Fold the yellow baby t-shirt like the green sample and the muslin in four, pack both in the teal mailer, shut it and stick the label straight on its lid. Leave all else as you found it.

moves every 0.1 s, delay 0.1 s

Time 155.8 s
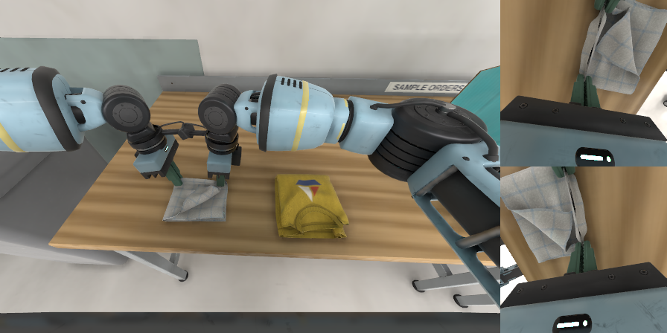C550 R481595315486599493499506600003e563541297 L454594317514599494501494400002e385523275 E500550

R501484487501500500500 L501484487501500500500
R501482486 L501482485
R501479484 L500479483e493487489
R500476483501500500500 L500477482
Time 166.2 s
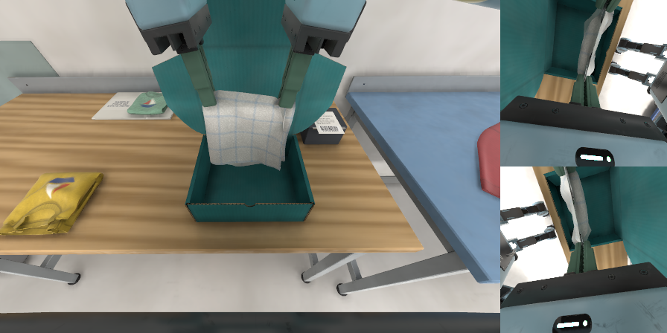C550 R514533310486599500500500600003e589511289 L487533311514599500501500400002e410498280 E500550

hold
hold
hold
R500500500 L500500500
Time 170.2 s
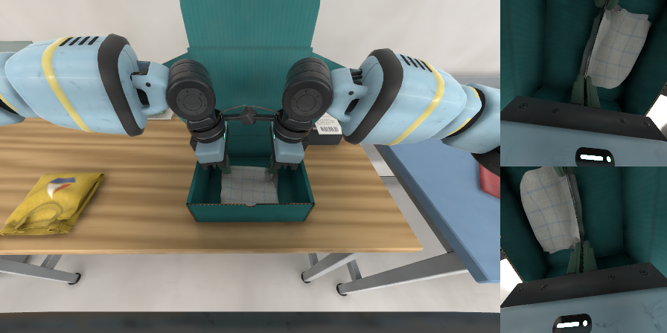C550 R515585319486599508499491600003e597536291 L488585320514599509501509400002e407521289 E500550

R501510508 L500510508502500500500
R500509507502500500500e500500500 L499510508502500500500
R500509507502500500500 L499509507503500500500
R500508506502500499500 L500508506
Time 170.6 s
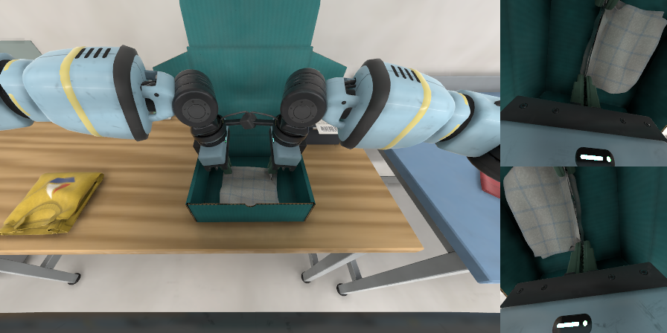C550 R515589323486598512499488599003e596537291 L488589324514598512500512401002e408522289 E500550

R500508505502500500500 L500508505502499500500
R500507505 L499507505
R501506504501500500500 L499506503501500500500
R500505503 L500505503
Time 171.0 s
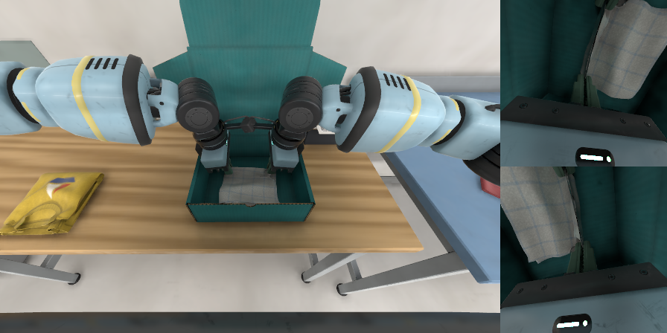C550 R515592325486598514499486599003e596539291 L488592326514598514501514401002e408524290 E500550

R500504502501500500500 L500504503501500500500
R500503502 L500503502
R501502501501500500500 L500502501501500500500
R500502501 L499502501
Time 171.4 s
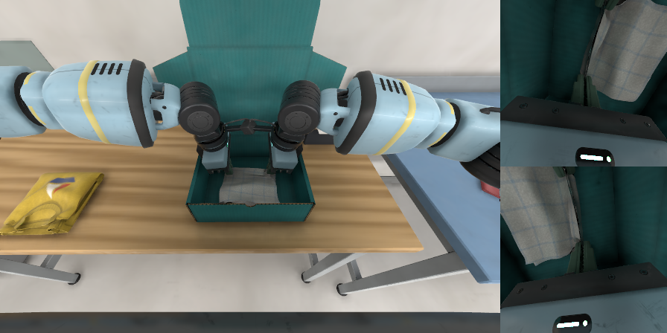C550 R515594326486598515499485599003e596540291 L488594327514598515501515401002e409525290 E500550

hold
hold
hold
R501500500500500499511 L500500500500500501511
hold
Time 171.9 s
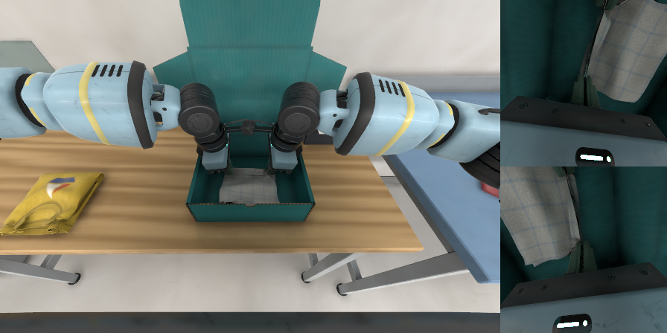C550 R515594326486598515499485599003e596540292 L488594327514598516501516401002e409525290 E500550

hold
hold
hold
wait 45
R500500500501500500503 L500500501500500500503
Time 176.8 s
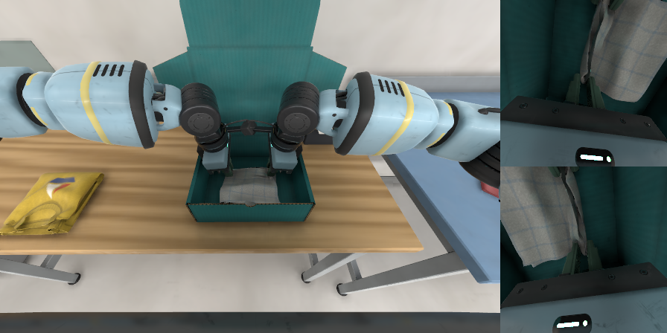C550 R515594326486598515499485599014e596540292 L488594327514598516501516401013e409525290 E500550

R500500501 L500500501501500500500
R500500502501500500503 L500500501502500500503
R499500502502500501500 L500500501502500500500
R499500503504500501503 L500500502503500500503
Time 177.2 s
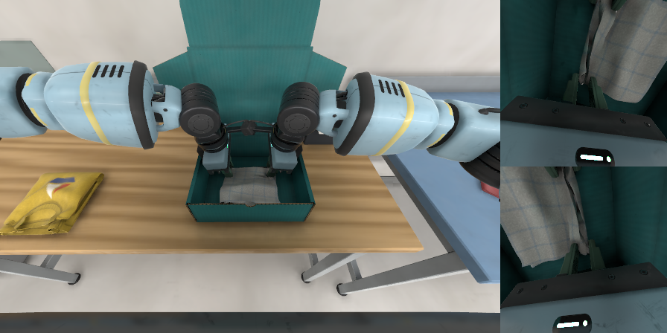C550 R515594326486598517499483598020e596540291 L488594327514597518501518402020e409525290 E500550

R500500505505500500500 L500500504505500500500
R501500506506500500503 L500500505506500500503
R500499507507500500500 L499500506507500500500
R500499508507500500505 L499499507507500500505
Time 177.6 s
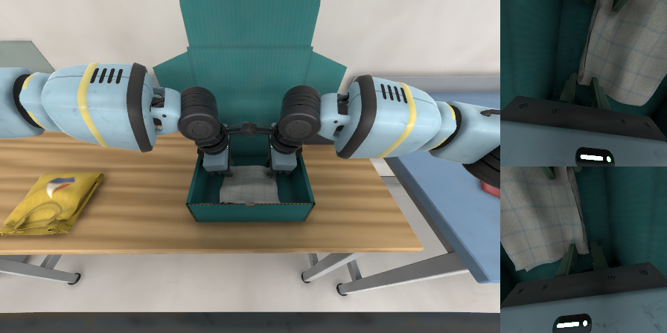C550 R515594329486596526499474597026e597540291 L488594329514596526501526403026e408524290 E500550

R500498509508500500500 L500498509508500500500
R500493509509500500503 L500493510509500500503e499492498
R500485509509500500500 L500485509509500500500e500487497
R500478507506500500504 L500478506506500500504
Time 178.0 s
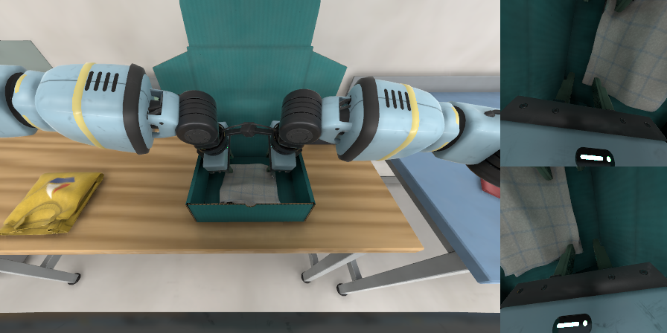C550 R515590333486592537499462593034e597538291 L488590333514591538501538408034e408521289 E500550

R501475501501500500500 L500475502500500500500
R501474496497500500504e500483499 L500474496497500500504
R501474493495500500500 L499473492496500500500
R501474490495500500504 L499474489495500500504
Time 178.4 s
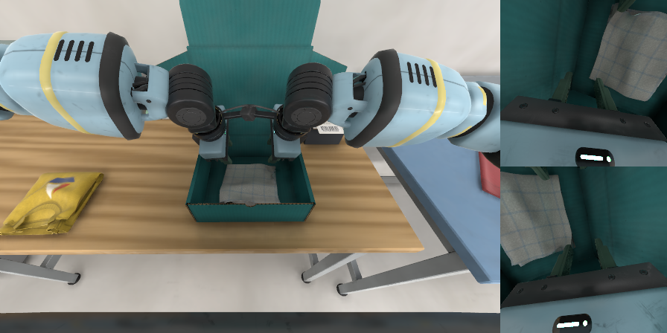C550 R516579332486592535499464593042e598532290 L487579332514592536501536407042e407516287 E500550

R501474488495500500500 L499474488495500500500
R501475487495500499504 L499475487495500500504e498486494
R501476486496501500500 L499477485495500500500
R501478485496501500500 L499478485496500500500
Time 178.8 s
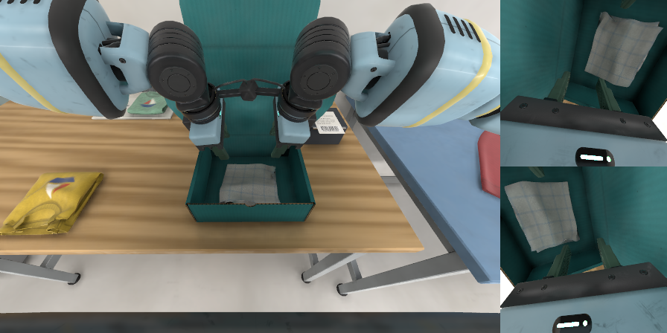C550 R516568326486595529499470596050e598526290 L487568326514595529501529404050e406510284 E500550

R502480485496500500500 L499480485496500500500
R501481483496500500505 L499480483496500500505
R501481481496500500500 L499481481496500500500
R501482480496500500500e502487496 L499481480497500500500
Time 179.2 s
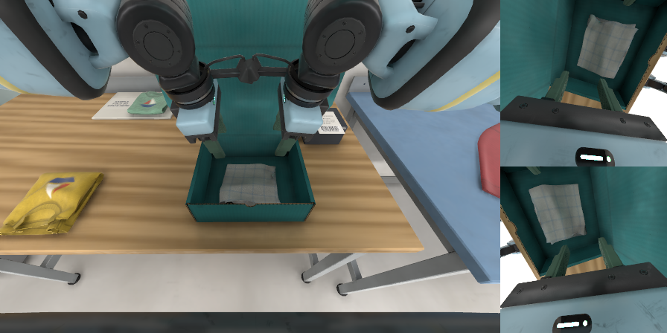C550 R517560318486596524499476597055e598522288 L486560318514596524501524403055e404507282 E500550

R501484480496500500500 L499484480497500500500
R501486481497500500504 L499486481497500500504
R501489483497500500500 L500489483497500500500e497499498
R501491485 L500491485497500500500e498504501
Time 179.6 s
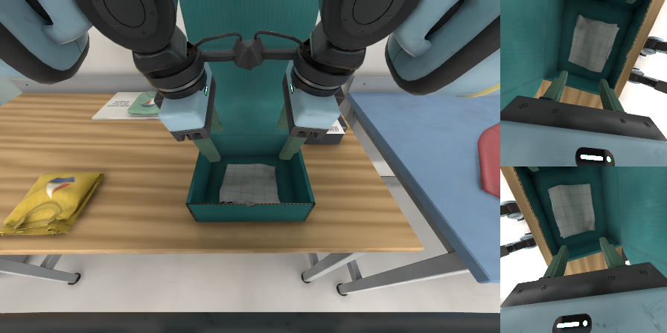C550 R517553310486597519499480598059e599518287 L486553310514597520501520402059e403504280 E500550

R501493488498500500500 L500493488
R500495491 L499495491499500500500
R500497494 L500497494499500500500
R500498497 L500499496
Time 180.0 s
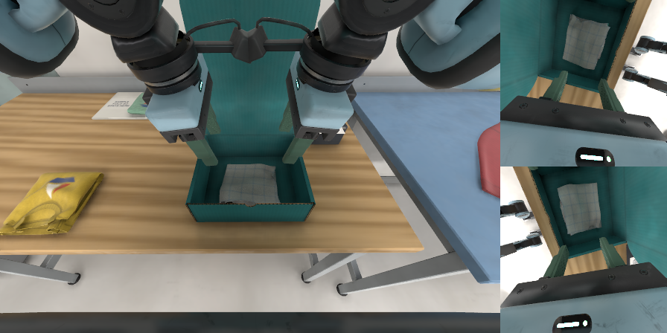C550 R517551306486597518499482598059e600517286 L486551306514597518501518402059e402505280 E500550

hold
R500500500
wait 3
B500502500
B500505500
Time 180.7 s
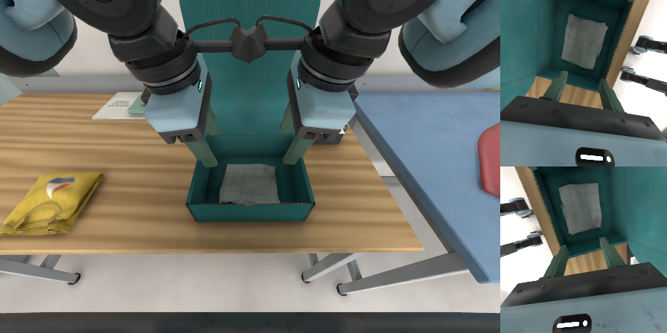C550 R517551306486597518499482598059e599516286 L486551305514597518501518402059e402505280 E500550

B499508500
B499511501
B499514501
B499517501
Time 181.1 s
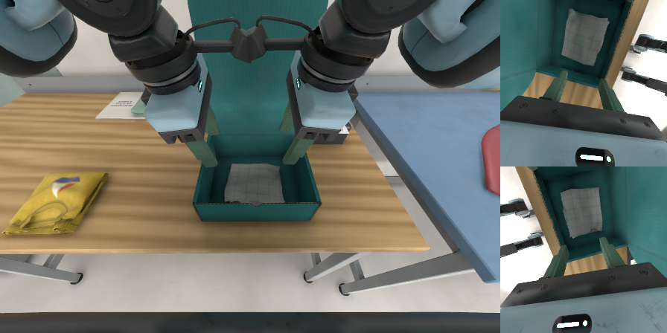C550 R517551306486597518499482598059e599516286 L486551305514597518501518402059e402505280 E500550

B499520500
B499522501
B499524501
B499526501
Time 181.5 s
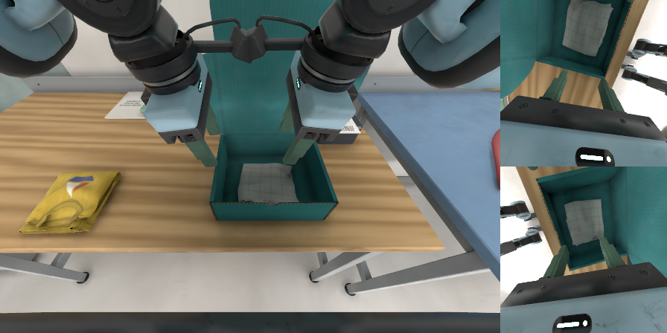C550 R517551306486597518499482598059e601516286 L486551305514597518501518402059e403505280 E500550

B498528501
B498530501
B498532501
B498534501
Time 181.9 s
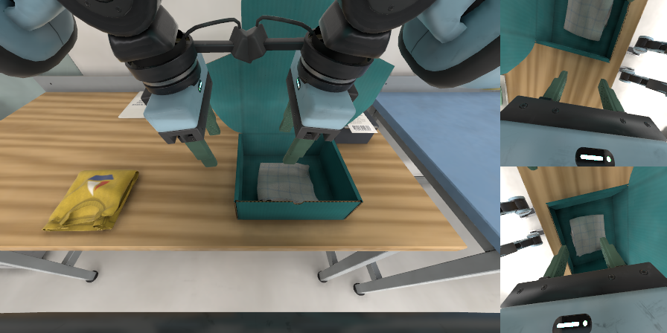C550 R517551306486597518499482598059e600516286 L486551305514597518501518402059e402505280 E500550

B498536502
B498537502
B498538502
B498538501
